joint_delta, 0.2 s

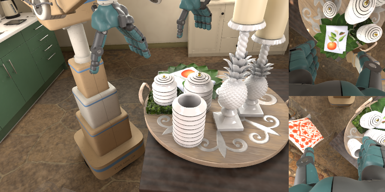R joints 69 2 50 13 -115 -70, 672 -79 486, 0 0 -100, 0 100 0, 156, tips 0 -96 181, 43 93 184, 14 93 184, -14 93 184, -43 93 184. L joints 26 46 92 47 -112 96, 522 460 398, 6 0 -100, -5 -100 -1, 143, tips 0 87 181, 43 -82 184, 14 -82 184, -14 -82 184, -43 -82 184. Torso joints 747. Camera 1268 -374 802, -67 43 -60, 60 79 -10

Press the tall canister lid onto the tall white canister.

R500500499500501500500 L518492470470550431482t500490499i500511500m500511500r500511500l500511500
